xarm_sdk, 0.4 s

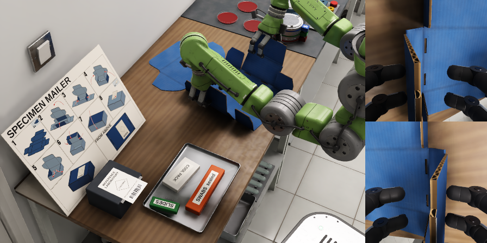R 563 -138 86, 0 36 -93, 0 -93 -36, 44, tips 18 -30 131, 18 30 131, -18 30 131, -18 -30 130. L 564 137 87, 0 -37 -93, 0 -93 37, 44, tips 18 30 131, 18 -30 131, -18 -30 131, -18 30 131. Base. Camera -123 1032 1129, 46 -51 -72, -74 -67 0
right.set_servo_cartesian([563.4, -138.4, 85.8, -159.1, 0.1, -0.1])
right.set_gripper_position(296)
right.move_thumb(18.4, -30.0, 130.9)
right.move_index(18.4, 30.0, 130.8)
right.move_middle(-18.4, 29.9, 130.8)
right.move_ring(-18.4, -29.8, 130.4)
left.set_servo_cartesian([564.0, 136.7, 86.7, 158.5, 0.2, 0.0])
left.set_gripper_position(297)
left.move_thumb(18.4, 30.0, 131.0)
left.move_index(18.4, -30.1, 130.7)
left.move_middle(-18.4, -30.0, 131.0)
left.move_ring(-18.4, 30.0, 130.8)
base.move(0.0, 0.0, 0.0)

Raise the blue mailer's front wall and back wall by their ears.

right.set_servo_cartesian([542.1, -170.7, 83.3, -162.6, -5.2, -1.6])
right.set_gripper_position(298)
right.move_thumb(18.4, -30.6, 130.4)
right.move_index(18.4, 30.2, 130.9)
right.move_middle(-18.4, 29.2, 130.8)
right.move_ring(-18.4, -30.5, 130.5)
left.set_servo_cartesian([577.6, 168.9, 84.8, 161.8, 0.4, -0.2])
left.set_gripper_position(298)
left.move_thumb(18.4, 30.7, 130.6)
left.move_index(18.4, -30.2, 130.8)
left.move_middle(-18.4, -29.7, 131.0)
left.move_ring(-18.4, 30.4, 131.0)
base.move(-0.2, 0.1, 0.0)
